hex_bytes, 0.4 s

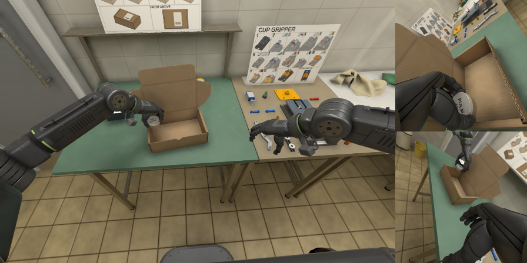R 212 434 300, 0 100 -1, -76 1 65, 69, tips 13 -1 104, 18 80 105, 3 80 105, -11 80 102, -24 80 90. L -174 481 443, -7 100 7, -78 0 -63, 42, tips 14 -12 105, 18 -64 105, 3 -69 105, -11 -66 102, -23 -63 92. Base. Camera 1437, 0 77 63, 100 0 0

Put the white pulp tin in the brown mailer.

7FC7FE80280080080026B80080080080080080080080080080080080080080080091D3FC9A583E7F5AE0A94800800800800800800800800800800800800800800800800800800
